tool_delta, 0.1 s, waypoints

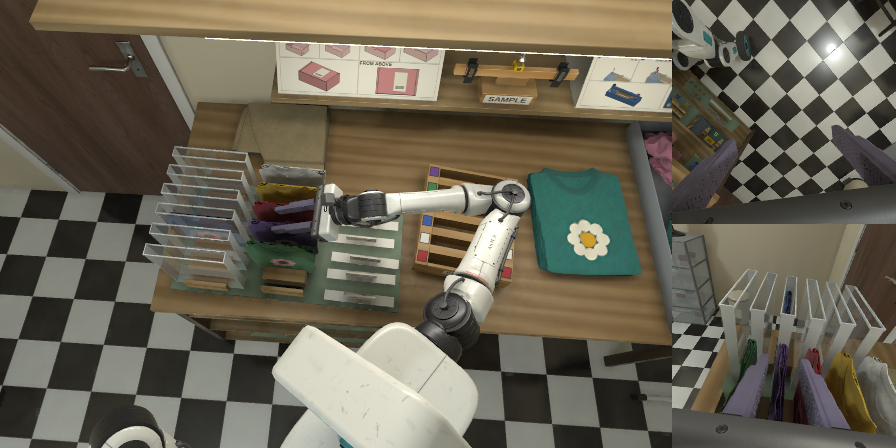R -147 1006 437, -86 50 9, 11 0 99, 42. L -450 921 -276, -2 100 10, -62 6 -78, 128. Base. Camera 1253, 0 92 39, 100 1 0

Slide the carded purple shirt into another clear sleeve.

R492499501500500500500 L500500500500501500500 B500500501
